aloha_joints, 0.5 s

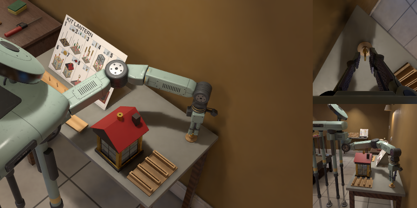R joints 12 101 98 63 76 88 -13, 699 -441 71, 0 0 -100, -87 -49 0, 25. Torso joints 618. Base. Camera -388 -799 1504, 58 30 -75, 54 -84 8
[0.202, 1.771, 1.718, 1.106, 1.329, 1.535, -0.226, 0.21, 0.618, 0.000, 0.000, 0.000]

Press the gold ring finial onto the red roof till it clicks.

[0.199, 1.746, 1.733, 1.120, 1.345, 1.506, -0.234, 0.19, 0.618, 0.000, 0.000, 0.000]
